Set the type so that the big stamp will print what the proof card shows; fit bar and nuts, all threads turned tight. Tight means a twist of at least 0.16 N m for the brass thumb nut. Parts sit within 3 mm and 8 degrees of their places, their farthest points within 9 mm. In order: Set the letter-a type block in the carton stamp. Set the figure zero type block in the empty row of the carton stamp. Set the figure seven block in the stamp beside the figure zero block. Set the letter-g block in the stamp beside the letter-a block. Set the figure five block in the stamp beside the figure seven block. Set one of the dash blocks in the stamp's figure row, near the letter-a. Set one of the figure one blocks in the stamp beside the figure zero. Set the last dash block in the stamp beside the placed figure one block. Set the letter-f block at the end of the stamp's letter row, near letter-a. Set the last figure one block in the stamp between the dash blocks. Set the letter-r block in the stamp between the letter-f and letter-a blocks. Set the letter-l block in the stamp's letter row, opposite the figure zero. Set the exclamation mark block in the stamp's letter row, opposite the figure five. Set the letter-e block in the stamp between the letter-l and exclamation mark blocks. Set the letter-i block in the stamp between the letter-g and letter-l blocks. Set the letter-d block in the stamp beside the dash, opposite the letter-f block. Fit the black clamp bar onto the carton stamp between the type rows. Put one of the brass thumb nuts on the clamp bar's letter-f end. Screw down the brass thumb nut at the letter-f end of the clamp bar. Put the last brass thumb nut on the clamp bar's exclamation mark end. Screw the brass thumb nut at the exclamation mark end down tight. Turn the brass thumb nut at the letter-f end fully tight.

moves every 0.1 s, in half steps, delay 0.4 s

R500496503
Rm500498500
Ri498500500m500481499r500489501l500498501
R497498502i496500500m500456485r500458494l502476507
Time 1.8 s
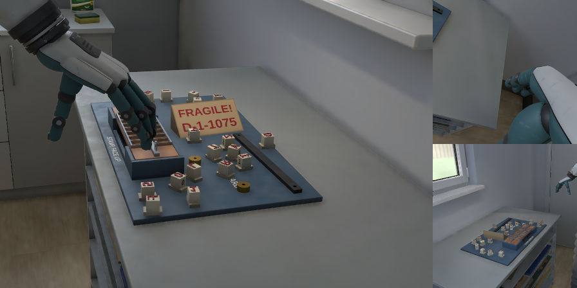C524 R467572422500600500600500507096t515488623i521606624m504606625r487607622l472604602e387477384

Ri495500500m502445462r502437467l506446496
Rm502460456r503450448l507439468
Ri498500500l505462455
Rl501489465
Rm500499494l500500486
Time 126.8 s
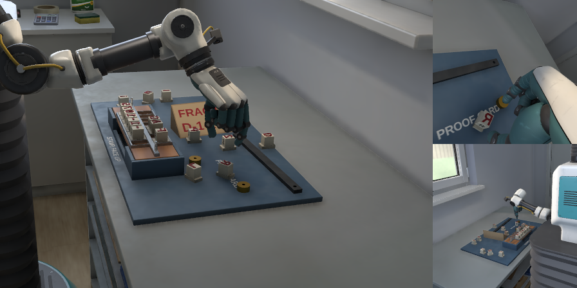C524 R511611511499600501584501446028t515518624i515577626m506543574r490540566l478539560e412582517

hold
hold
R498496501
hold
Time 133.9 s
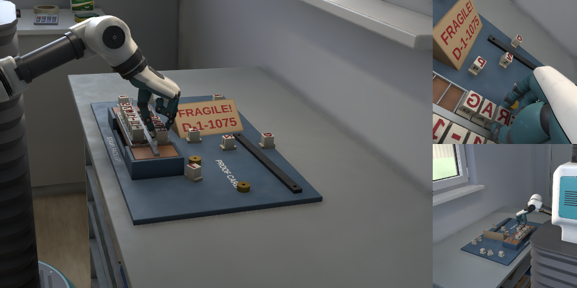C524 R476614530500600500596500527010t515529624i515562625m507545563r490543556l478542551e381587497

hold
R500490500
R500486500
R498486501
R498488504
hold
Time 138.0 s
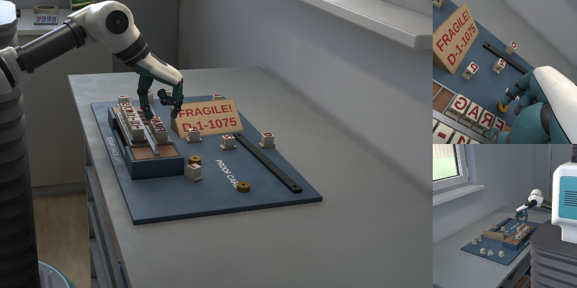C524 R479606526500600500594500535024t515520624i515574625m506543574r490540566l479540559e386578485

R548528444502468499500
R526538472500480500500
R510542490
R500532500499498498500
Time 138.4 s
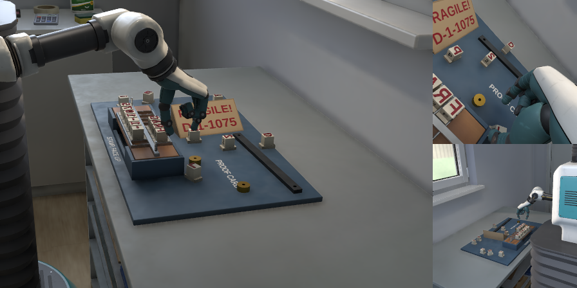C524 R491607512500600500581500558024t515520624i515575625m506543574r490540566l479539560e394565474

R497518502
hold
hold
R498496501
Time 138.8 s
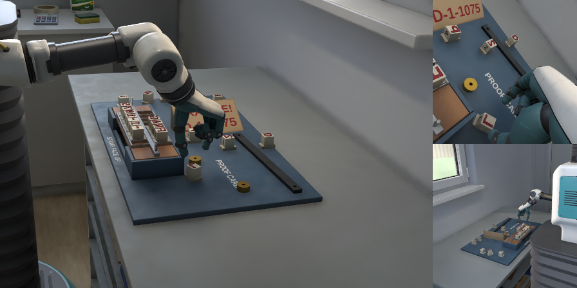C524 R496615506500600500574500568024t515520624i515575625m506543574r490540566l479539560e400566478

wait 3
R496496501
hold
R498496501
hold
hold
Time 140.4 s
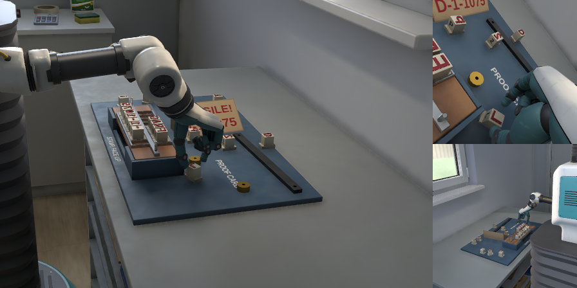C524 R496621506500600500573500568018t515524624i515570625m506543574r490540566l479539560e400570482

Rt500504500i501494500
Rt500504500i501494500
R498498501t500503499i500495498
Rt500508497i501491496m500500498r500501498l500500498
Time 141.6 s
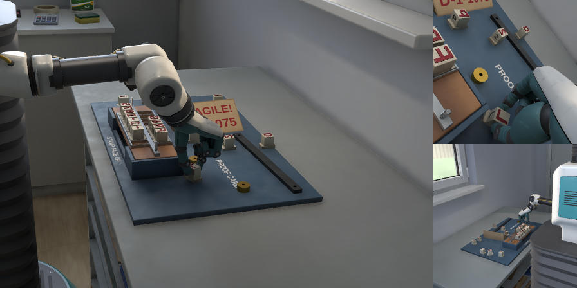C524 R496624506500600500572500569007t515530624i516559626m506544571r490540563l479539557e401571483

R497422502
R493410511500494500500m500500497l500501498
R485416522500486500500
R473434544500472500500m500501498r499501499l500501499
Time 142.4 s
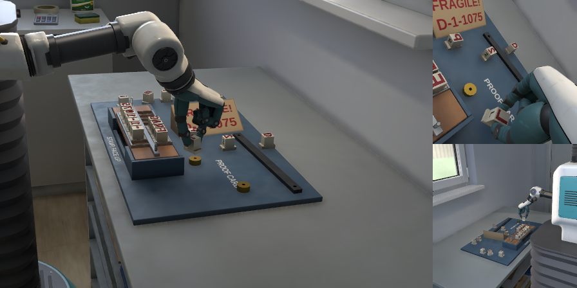C524 R495607507500600500569500572007t515530624i516559625m506544564r490541557l479540552e401562475

R440496601501432502500
R440498598501432502500
R441500597500434500500
R447504588500442500500
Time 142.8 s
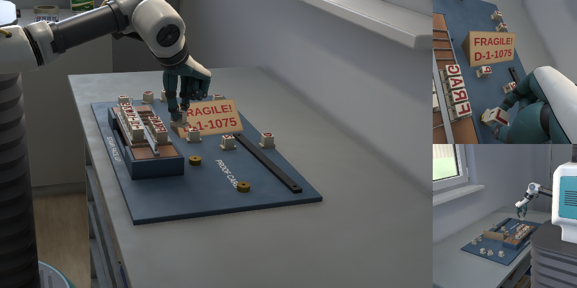C524 R485601525501600500535500594007t515530624i516559625m506545563r490543556l478541551e404567481

R455510576498450501500
R467522552498466501500
R483532526498482501500
R492538509
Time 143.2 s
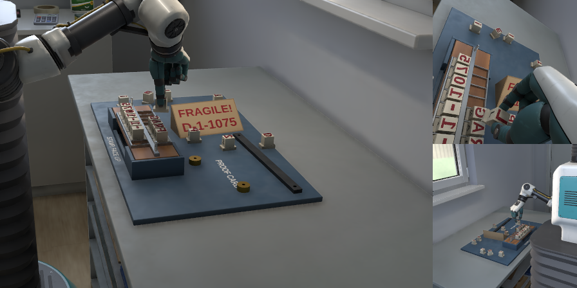C524 R474601544501600500491500600007t515530624i516559625m506545563r490543556l478542551e407578500

R497534502501498502500
R498524501
R498510501
R497500502499500498500
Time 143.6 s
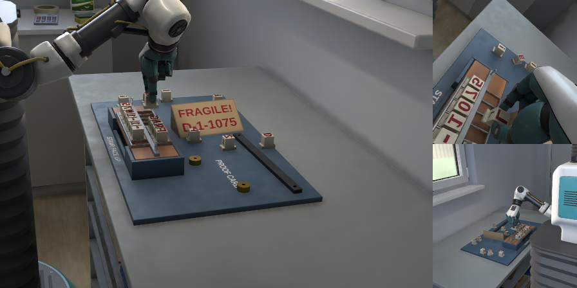C524 R469606553500600500471501596007t515530624i516559625m506545563r490543556l478542551e407583511

hold
R498496501
hold
R498498501
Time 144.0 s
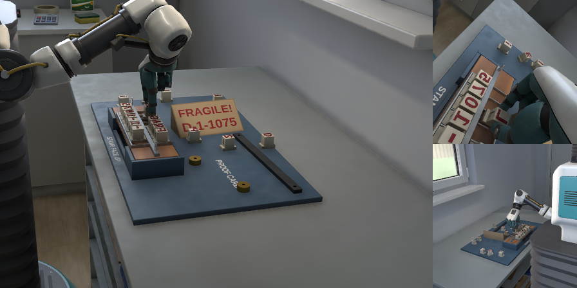C524 R469611553500600500470500595007t515530624i516559625m506545563r490543556l478542551e406584513

R498500501500498500500
R497506502
R498508501
R498510501
R498508501
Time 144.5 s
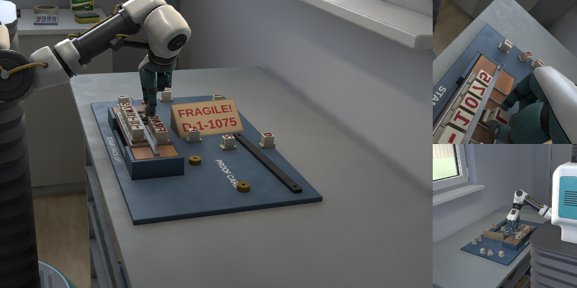C524 R469611553500600500470500595007t515530624i516559625m506545563r490543556l478542551e406584513

hold
R497500502
hold
hold
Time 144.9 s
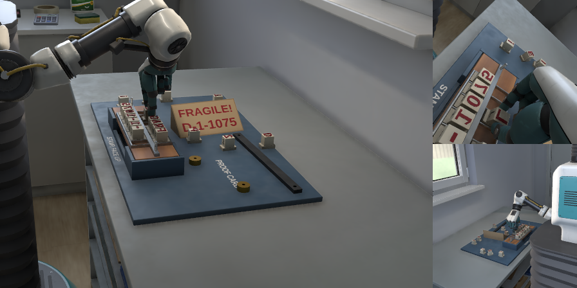C524 R469613553500600500469500595007t515530624i516559625m506545563r490543556l478542551e405585514

R498498501
hold
R498500501
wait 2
Rt502511497i502491497
R500500500t501504499i501497499
Rt500499500i500501500
Rt500497500i499503500
R499498498t500496500i499503500
R499494498t500497500
R499482498t499500500i500504500m500500502r500499502l500499501
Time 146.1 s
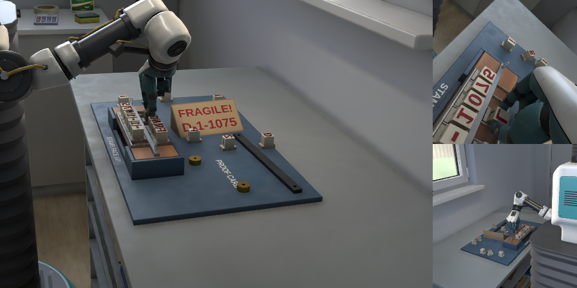C524 R469614553500600500469500595008t516529624i516560625m506545563r490543556l478542551e405585514

R497472500t500501500m500500504r500500504l500500503
R498458501m500499504r500499504l500499503
R498450501m500499507l501497504
R498452501m500500504r500497504l501498505
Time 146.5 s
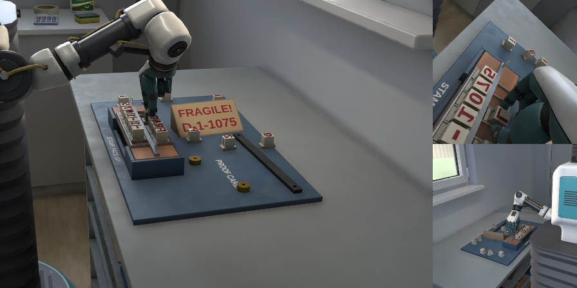C524 R469614552500600500469500595014t515526624i515564625m506545563r490543556l478542551e405585513

R498466501m500501504r500498504l500500503
R498480501m500500502l500501503
Rm500500502r500500502l501500502
Rm500500502r500500502l501500501
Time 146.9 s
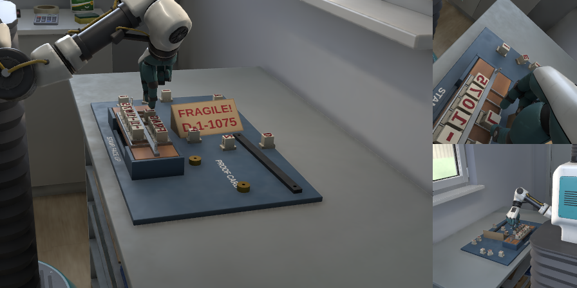C524 R469605552500600500469500595014t515527624i516566625m506544570r490541561l478539556e408583511

Rm500500502
hold
B499502501
Rl500499500 B496509504
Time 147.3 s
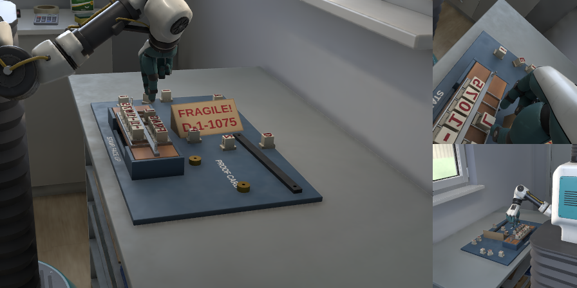C524 R469603552500600500469500595014t515527624i516566625m506544573r490540565l479539559e409582510

B491518508
B486527512
B482535516
B478542519
B475547521
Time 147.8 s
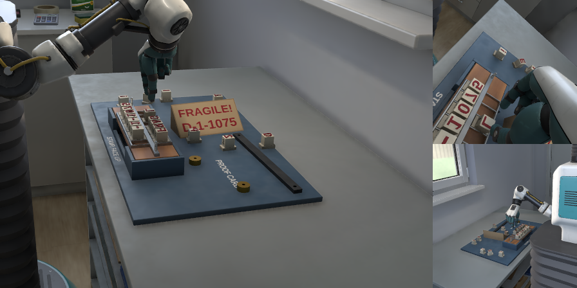C524 R468604554500600500468500595014t515527624i516566625m506544574r490540566l479539559e408582512

B474549522
B474550523
B475549522
B476545521
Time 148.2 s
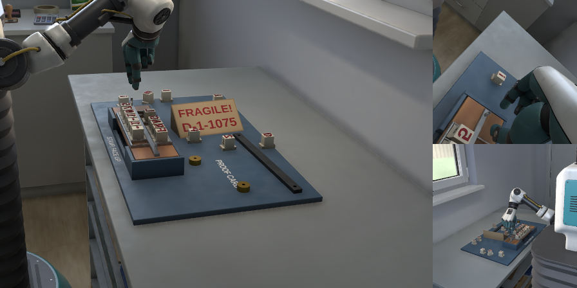C524 R455603573500600500463500593014t515527624i516566625m506544574r490540566l479539559e399582525

B478541519
B482534515
B487527512
B491518508
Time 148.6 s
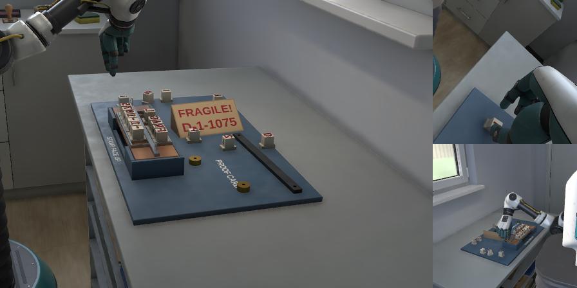C524 R438603596500600500457500590014t515527624i516566625m506544574r490540566l479539559e385582544

hold
hold
hold
hold
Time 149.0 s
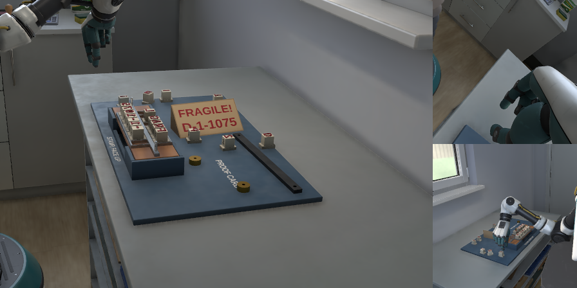C524 R424603611500600500453500588014t515527624i516566625m506544574r490540566l479539559e373582559

hold
hold
hold
hold
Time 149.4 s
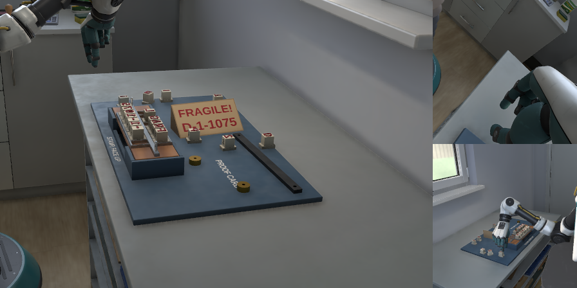C524 R425603610500600500453500588014t515527624i516566625m506544574r490540566l479539559e373582559

hold
R511506494500502500500t500496500i500504500
R527514489t500492500i500508500
R550528479500506500500t500493500
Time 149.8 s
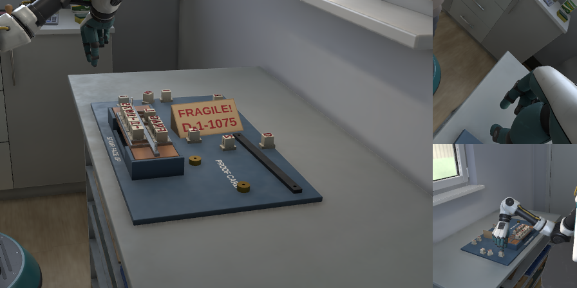C524 R425603611500600500453500588014t515527624i516566625m506544574r490540566l479539559e373582559

R567538472500508500500
R574544467500510500500
R572542469500508497500
R556534474499506498500
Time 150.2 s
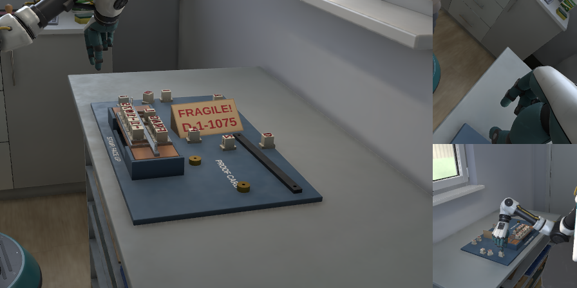C524 R430606609500600500455500589023t515520624i516573625m506544574r490540566l479539559e375581559

R538522483499504498500
R517508492
hold
hold
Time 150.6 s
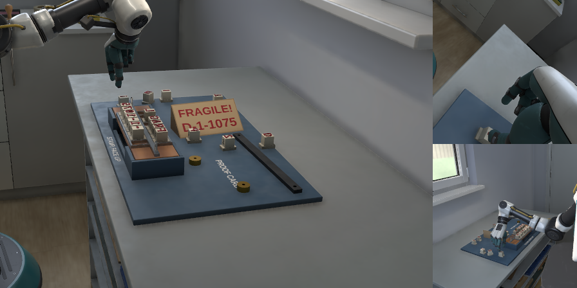C524 R443614603500600500460500591025t515519624i516574625m506544574r490540566l479539559e380577561

hold
hold
hold
hold
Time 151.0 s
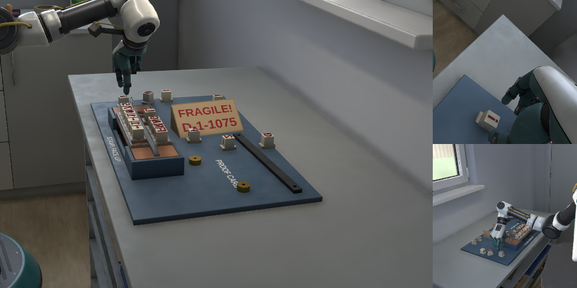C524 R446616601500600500461500592025t515519624i516574625m506544574r490540566l479539559e383575563

R497496502
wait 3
R498510501500502500500t500505500i500495500
R497526502
R497536502502502499500i500495500
R498532501t500504500i500495500
R497518500i500495500
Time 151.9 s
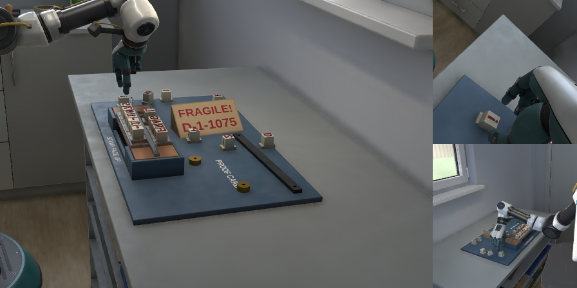C524 R446617601500600500461500592025t515519624i516574625m506544574r490540566l479539559e382575563

Rt500503500i500495500
R496498501499502498500t500503500i500495500
Rt500504500i500495500
Ri500494500
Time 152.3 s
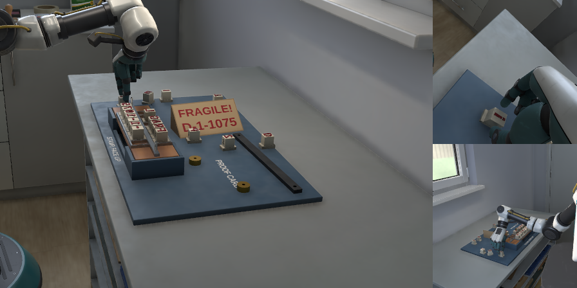C524 R446623601500600500462500592017t515524624i516568626m506544574r490540566l479539559e382576564

R498496501t499504500i500494500
Rt500502500i500496499
Rt501508498i502492497m500500498r500501499l500501499
Rt501514496i502488495m500500497r500500497l501500497
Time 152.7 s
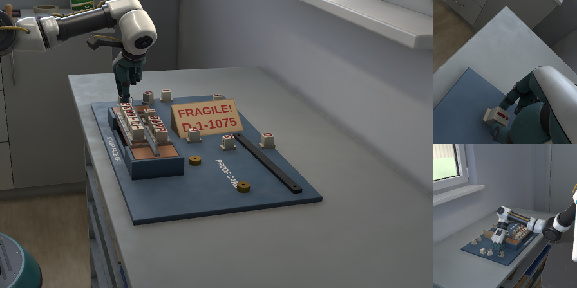C524 R446624601501600500463500593010t515528624i516562626m506544574r490540566l479539559e381577564

Rt501515495i502487495m500500497l501501497
Rt501515496i502486495m500500497r500500497
Rt502515496m500500497r500500497l501501498
Rm500500497l500500498
